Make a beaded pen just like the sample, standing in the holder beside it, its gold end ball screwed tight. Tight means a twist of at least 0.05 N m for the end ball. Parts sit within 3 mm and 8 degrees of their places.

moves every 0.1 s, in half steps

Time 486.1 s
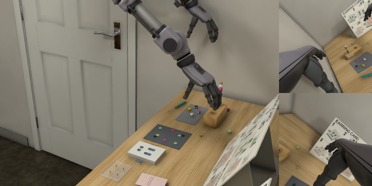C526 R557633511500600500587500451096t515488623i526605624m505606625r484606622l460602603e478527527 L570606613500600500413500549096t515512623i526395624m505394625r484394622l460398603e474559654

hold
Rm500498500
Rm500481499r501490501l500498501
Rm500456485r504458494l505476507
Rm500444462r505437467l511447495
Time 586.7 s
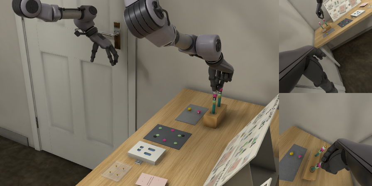C526 R577638549499600500569500572001t515537624i521554625m505552625r488542558l472540553e506556482 L457645640500600500406500534096t515512623i526395624m505394625r484394622l460398603e388569593

R500502503499602498500
R501502502499616498500
R501502502499622498500
R503502500499620498500
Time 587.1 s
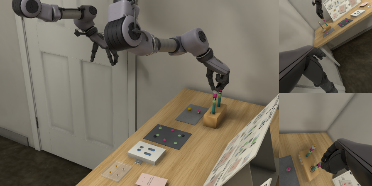C526 R578638549499600500600501495001t515537624i521554625m505552625r488542558l472540553e490572498 L457645640500600500406500534096t515512623i526395624m505394625r484394622l460398603e388569593

R501502502499622498500
R501502502497622500500
R501502502497622500500
R501502502498618501500
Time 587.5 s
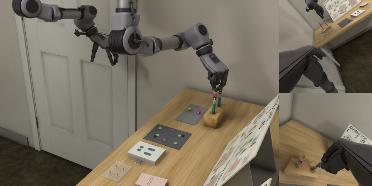C526 R578638549500600501563500422001t515537624i521554625m505551625r488542558l472540553e491584523 L457645640500600500406500534096t515512623i526395624m505394625r484394622l460398603e388569593

R500502500498608501500t500505499i500498499m500497499
R500500500498538501500t500502500i500499500m500499500
R498502501496448501500t500499500i500501500m500501500
R493504498496396501500
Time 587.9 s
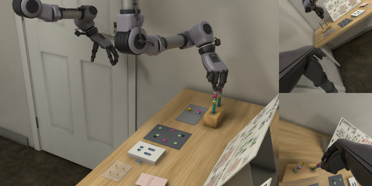C526 R578638549500600500557500418003t515535624i521555625m505552625r488542558l472540553e495586529 L457645640500600500406500534096t515512623i526395624m505394625r484394622l460398603e388569593

R496502498498382501500i500501500m500501500
R500500500501380502500t500499500i500501500m500502500
R500500500502380499500t500498500i500502500m500504501
R497500500502378499500t500495499i501506499m500509500r500499502l500499502
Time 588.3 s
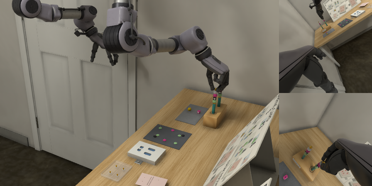C526 R578638549500600499599500487007t515534624i521557625m505555625r488542558l472540553e488578509 L457645640500600499406500534096t515512623i526395624m505394625r484394622l460398603e388569593

R497498500503378500500t500495500i501506500m500509500r500499505l500499504
R499496498503380500500t500497500i500504500m500506500r500499505l500498505
R500496500503384500500t500500501r500499505l500499504
R500498500503400500500t500502500l500499503
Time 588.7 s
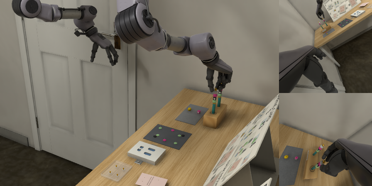C526 R577638549500600498577501564017t515530625i522562625m505562625r489540564l473538558e499562486 L457645640500600499406500534096t515512623i526395624m505394625r484394622l460398603e388569593

R502498499503422500500r500499503
R500498500501438502500
R500500500501440502500r500500501
R502500499501440502500
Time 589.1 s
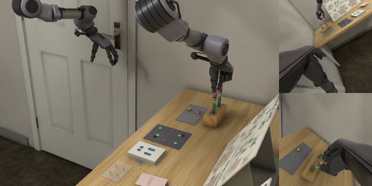C526 R577638549501600499546501589015t515532624i522562625m505562625r489540566l473538559e513551480 L457645640500600500406500534096t515512623i526395624m505394625r484394622l460398603e388569593

R502498499501440502500
R502498499500442503500
R503498500500438503500
R503498500500418503500
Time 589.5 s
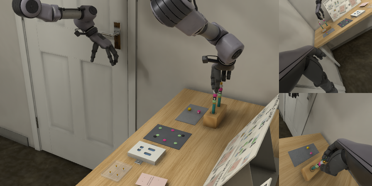C526 R577638549500600499506501600015t515532624i522562625m505562625r489540566l473538559e524547481 L457645640500600500406500534096t515512623i526395624m505394625r484394622l460398603e388569593

R500498500501396502500
R501496502501384502500
R501498502500382503500t500501500i500499500m500499500
R501498502500382503500t500504500i500496500m500495500
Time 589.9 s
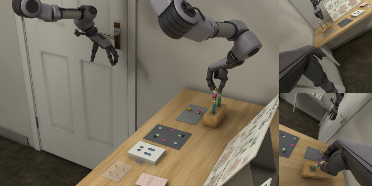C526 R578638548501600500428501569014t515532624i522561625m505562625r489540566l473538559e531560496 L457645640500600500406500534096t515512623i526395624m505394625r484394622l460398603e388569593

R501498502500386503500i500496500
R501498502497420502500t500504500i500495500m500495500
R501498502497466502500t500504500i500495500m500495500
Rt500504500i500495500m500495500
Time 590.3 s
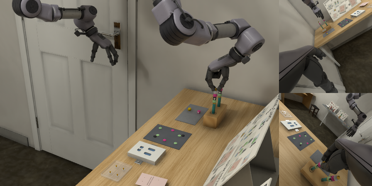C526 R578638548500600501405500530004t515536624i521556626m505555626r489540566l473538559e533570511 L457645640500600500406500534096t515512623i526395624m505394625r484394622l460398603e388569593

Rt500499500i499495500m500495500
Rt501503499i500498499m500499499
R498500501t501508497i500497498m500498498r500500498l500500498
Rt501510497r500500497
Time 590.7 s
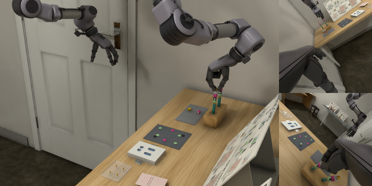C526 R578638549500600500405500530002t515537624i521555625m505554625r489540565l473538558e533570512 L457645640500600500406500534096t515512623i526395624m505394625r484394622l460398603e388569593

R500500500499530498500i500497499l500500497
R500502500499574498500i500496499m500497499r500500497
R499500496500606500500r500500497l500500498
R499500498503618500500l500500498
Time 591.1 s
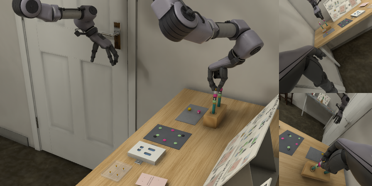C526 R578638548500600499433501575002t515538624i521555625m505554625r489540561l473538556e531563500 L457645640500600499406500534096t515512623i526395624m505394625r484394622l460398603e388569593

R497500500502620499500r500500497l500500498
R497500500502618499500
R498500501503606498500r500501498l500501498
R498500501504582499500
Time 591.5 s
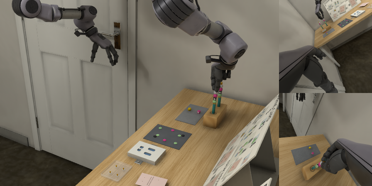C526 R577638548500600498496502600002t515538624i521555625m505554625r489540559l473538554e526548483 L457645640500600499406500534096t515512623i526395624m505394625r484394622l460398603e388569593

R498500504503568498500
R500500503502560499500r500501499l500501499
R498500501502558499500
R498500501502560499500
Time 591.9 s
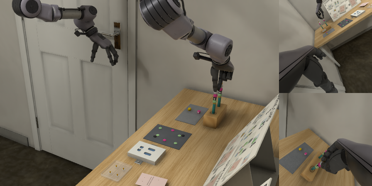C526 R577638549499600499544501590002t515538624i521555625m505554625r488542558l472539552e517549480 L457645640500600500406500534096t515512623i526395624m505394625r484394622l460398603e388569593

R498500501500560497500
R500500503500562497500
R500500503499574498500
R501500502499596498500
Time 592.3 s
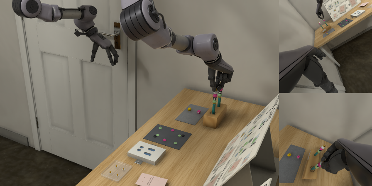C526 R577638549499600499576501565002t514538624i521555625m505554625r488542557l472539552e503558484 L457645640500600500406500534096t515512623i526395624m505394625r484394622l460398603e388569593

R502502503500614497500
R502502503500620497500
R503500500499622498500
R503500500499622498500
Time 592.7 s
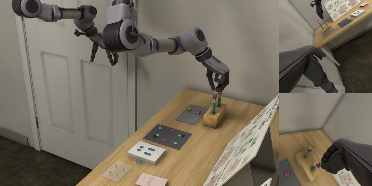C526 R578638549500600501598500479001t514538624i521554625m505554625r488542557l472539552e488575503 L457645640500600500406500534096t515512623i526395624m505394625r484394622l460398603e388569593

R503500500497618500500
R501500502497618500500
R500500500498622501500
R502500499498618501500t503506498i500498499m500496498
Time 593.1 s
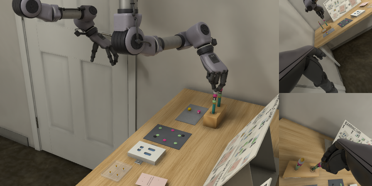C526 R578638549500600501550501413001t513538624i521553625m505555626r488542557l472539552e493585526 L457645640500600500406500534096t515512623i526395624m505394625r484394622l460398603e388569593

R502500499498560501500t502503500i500499500m500498499
R500500500497472500500t500501500i500501500m500499500
R494502499497408502500t499499500m500500499
R494502499498384501500i500502500m500501500
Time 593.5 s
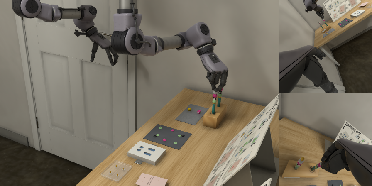C526 R578638549500600500560500420003t514537624i521554625m505555626r488542557l472539552e493585527 L457645640500600500406500534096t515512623i526395624m505394625r484394622l460398603e388569593

R498502501500380500500t499499499i500502500
R498500501502380499500t500498499i500502500m500502500
R498500501502380499500t500494500i501506500m500507500r500500501l500500501
R500500500503380500500t501492500i501509500m500509499r500499504l500499504
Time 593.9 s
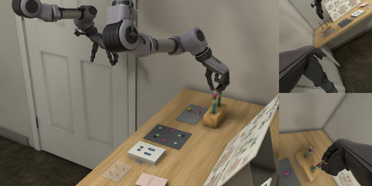C526 R577638549500600499600500502011t514533624i521558625m505560625r488542558l472539552e488576504 L457645640500600499406500534096t515512623i526395624m505394625r484394622l460398603e388569593

R499498498503380500500t501495501i501507501m500506500r500499505l500499505
R499498498503380500500i500504500r500499506l500499505
R500498500503396500500t501501500r500499505l500499504
R503496500503420500500
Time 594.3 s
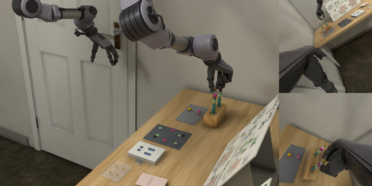C526 R577639549500600499575501566020t515529624i522564625m505564625r489540564l473538558e502559484 L457645640500600499406500534096t515512623i526395624m505394625r484394622l460398603e388569593

R501498502503434500500
R500500500501440502500
R502500499500440500500
R502498499498440501500
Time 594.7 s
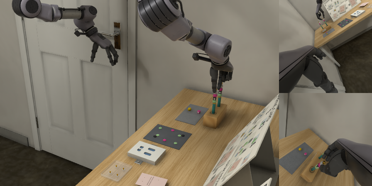C526 R577639549501600499539500592019t515530624i522564625m505564625r489540566l473537559e516550480 L457645640500600500406500534096t515512623i526395624m505394625r484394622l460398603e388569593

R502498499500440503500
R501498502500438503500
R503498500501426502500
R502500499501404502500
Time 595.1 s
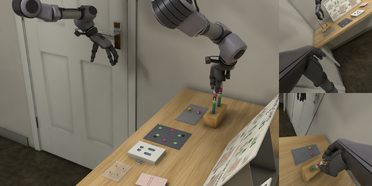C526 R577639549501600499495501600019t515530624i522564625m505564625r489540566l473537559e526549483 L457645640500600500406500534096t515512623i526395624m505394625r484394622l460398603e388569593

R503498500501388502500
R502498503500382503500
R501498502498378504500
R501498502497380502500
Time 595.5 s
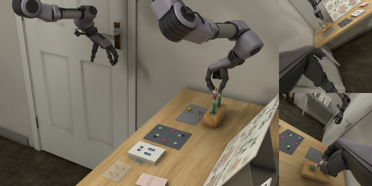C526 R578639549501600500418500557019t515530624i522564625m505564625r489540566l473537559e531563500 L457645640500600500406500534096t515512623i526395624m505394625r484394622l460398603e388569593

R501498502497410502500
R500498503497454502500
R500498500497486502500
R502498499498498501500
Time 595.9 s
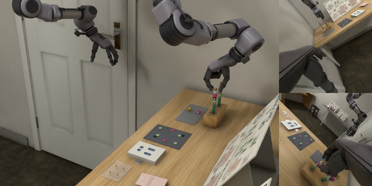C526 R578638549500600500405500530019t515530624i522564625m505564625r489540566l473537559e533570512 L457645640500600500406500534096t515512623i526395624m505394625r484394622l460398603e388569593

hold
R500500500
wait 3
Rm500498500
Ri500501500m500499499
Rt500506499i500498500m500497499r500500499l500500499
Rt500500501i500500501m500499500r500500501l500500501
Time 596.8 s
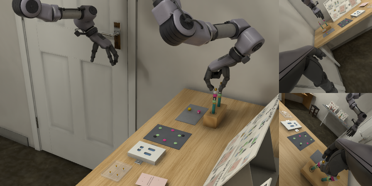C526 R578638549500600500405500530015t515532624i522564625m505562625r489540565l473537559e533571513 L457645640500600500406500534096t515512623i526395624m505394625r484394622l460398603e388569593

Rt500500501i500501500l500500501
Rt501507498i500496499m500496499r500500499l500500499
Rt500501500i500497500m500499500r500501500l500500499
Rt500504500i500496500m500496500r500501500l500501500
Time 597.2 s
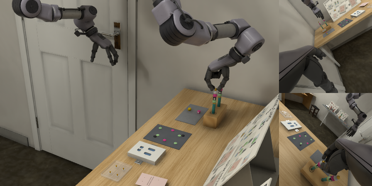C526 R578638549500600500405500530010t516535624i522561625m505560625r489540566l473537559e533571513 L457645640500600500406500534096t515512623i526395624m505394625r484394622l460398603e388569593

Ri500497501m500497501r500500501l500500501
Rt500503500i500495500m500496500
Rt500504500i500495500m500495500
Rt500504500i499494500m500495500
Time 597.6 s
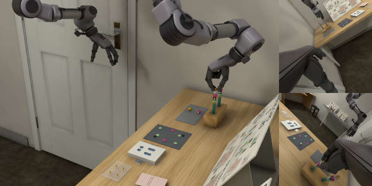C526 R578638549500600500405500530004t515537624i521558626m505555625r489540566l473538560e533571513 L457645640500600500406500534096t515512623i526395624m505394625r484394622l460398603e388569593

Rt500499500i500499500m500495500
Rt500504498i500496498m500499499
R498502501t501513495i499493497m500497497r500500497l500500498
Rt502517494i499492497m500497497
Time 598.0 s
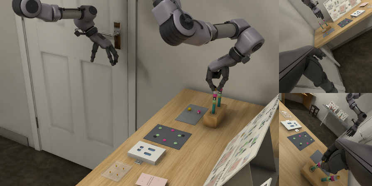C526 R578638549500600500405500530001t515538624i521556625m505552624r489540565l473538559e533571513 L457645640500600500406500534096t515512623i526395624m505394625r484394622l460398603e388569593

Rt501509497i500495498m500499499r500500497l500500497
Rt502509497i499493497m500498499r500500497
Rt502511497i499491497m500497499r500500497l500500498
Rt502512496r500500497l500500498
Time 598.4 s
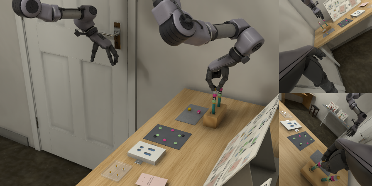C526 R578638549500600500405500530001t515539624i521557625m505552624r489540561l473538556e533571513 L457645640500600500406500534096t515512623i526395624m505394625r484394622l460398603e388569593

Rr500500497l500500498
Rt501509497i499493498m500498499r500500499
Rt500502499i500498499m500499499r500500501l500500501
Rt500499500i500500499m500501500
Ri500501500
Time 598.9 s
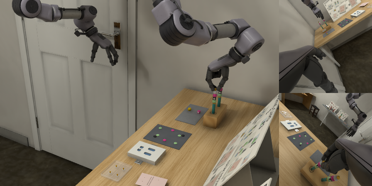C526 R578638549500600500405500530003t515537624i521558625m505552624r489540561l473537556e533571513 L457645640500600500406500534096t515512623i526395624m505394625r484394622l460398603e388569593

Rt500499500i500501500m500502500
Ri500501500
Rt500497500i500503500m500504500
Rt500493500i501507500m500510501r500500502l500500501
Ri501506500m500510501r500500504l500500502
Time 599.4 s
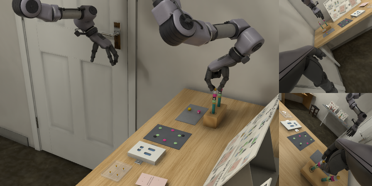C526 R578638549500600500405500530013t515533624i522563626m505560624r489540562l473538556e533571513 L457645640500600500406500534096t515512623i526395624m505394625r484394622l460398603e388569593

Ri500503500r500500504l500500503
Rm500502501r500500503
Ri500499500
Rr500500501l500500501
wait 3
R500500503t501501501i500498500m500498500
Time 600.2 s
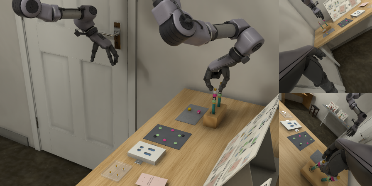C526 R578638549500600500405500530019t514530624i522564626m505564626r489540566l473537560e533571513 L457645640500600500406500534096t515512623i526395624m505394625r484394622l460398603e388569593

R501500504t501502500i500498499m500498499
R501500504t501508498i500494498m500495498r500500499l500500498
Rt500502500i500497500m500497500r500500501l500501500
Rt500503501i500497501m500496501l500500501
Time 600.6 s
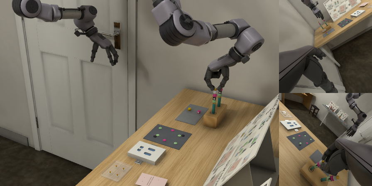C526 R578638550500600500405500530010t515534624i522560625m505559625r489540566l473538559e533571513 L457645640500600500406500534096t515512623i526395624m505394625r484394622l460398603e388569593

Ri500498501m500497501r500500501l500500501
Rt500504500i500495500m500495500
Rt500506500i499494500m500495500
Rt500502500i500498500m500495500
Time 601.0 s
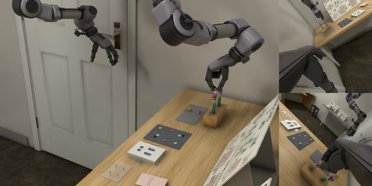C526 R578638550500600500405500530005t515535625i521557626m505555625r489540567l473538560e533571513 L457645640500600500406500534096t515512623i526395624m505394625r484394622l460398603e388569593

Rt500504499i500497499m500499499
Rt501512496i499493497m500497498r500500498l500500498
Rt502519493i499489496m500494496r500500497
Rt503521491i499488495m500493496l500500497
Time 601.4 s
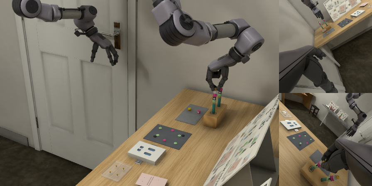C526 R578638550500600500405500530000t514539624i521557626m505549623r489540564l473538558e533571513 L457645640500600500406500534096t515512623i526395624m505394625r484394622l460398603e388569593

Rt504520492i499486495m500494497r500500497
R498500501i499485494m500498499r500500497l500500498
Rt504517493m500498499l500500498
Ri499483493m500498499r500500497l500500498
Rt504514495i499485495m500499500l500500498
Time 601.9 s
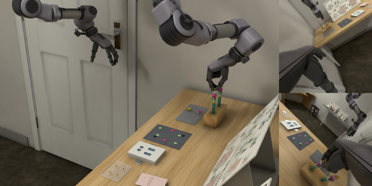C526 R578638550500600500405500530000t514540623i521557626m505546621r489540561l473538555e533571513 L457645640500600500406500534096t515512623i526395624m505394625r484394622l460398603e388569593

R500500500t504511496i499487495m500501501r500501497l500501498
R502500493500504500500r500501497l500501498
R503500488500514500500l500501498
R502500489500542500500t503513496r500501498
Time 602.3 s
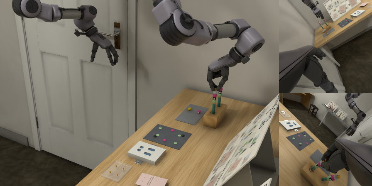C526 R578638549500600500406500534000t514539624i521557626m505546622r488541557l473539552e533570512 L457645640500600500406500534096t515512623i526395624m505394625r484394622l460398603e388569593

R498500494500574500500
R498500497502592499500t504514495m500500499r500501499l500501499
R497500500502596499500t505516494i499487495m500499499r500501499
R497500500502596499500t506518493i499486494m500497498l500501499
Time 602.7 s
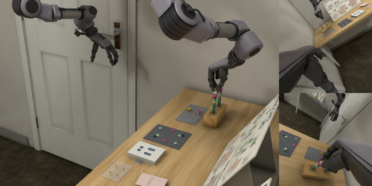C526 R578638548500600499432501574000t513539624i521556626m505547622r488542556l472539551e531560495 L457645640500600499406500534096t515512623i526395624m505394625r484394622l460398603e388569593

R497500502502596499500t506518493
R496502501502596499500i499485494
R496502501502596499500
R496502501502594499500
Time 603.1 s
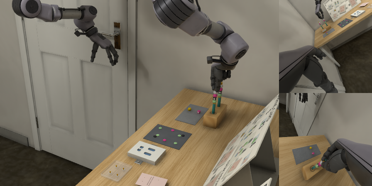C526 R577638548500600498500502600000t514540624i521556626m505546621r488543555l472540551e525548482 L457645640500600499406500534096t515512623i526395624m505394625r484394622l460398603e388569593

R497502502502590499500
R497502502503586498500i499487495
R497502502503586498500
R497502502500588497500
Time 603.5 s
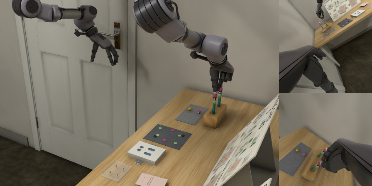C526 R577638548499600500559501581000t515540624i521556626m505546621r488543555l472540551e510553480 L457645640500600500406500534096t515512623i526395624m505394625r484394622l460398603e388569593

R498502504500592497500
R498502504500596497500
R500502503499596498500
R500504503499574498500
